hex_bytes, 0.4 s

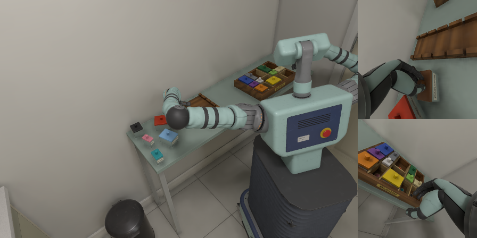R 578 829 1212, 0 100 -1, -34 0 94, 36, tips 13 15 104, 20 64 106, 5 63 106. L -107 909 1018, -1 99 -13, -9 -13 -99, 7, tips 12 -29 104, 21 -48 105, 6 -49 104. Base. Camera 978, -9 68 73, 99 13 0

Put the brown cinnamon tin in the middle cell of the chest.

39573F81D7F280456B8EF8008008008008008008008008008CD7DE51081D7F781BFFF7F683C81A7FD7F480B8037E680D800800800
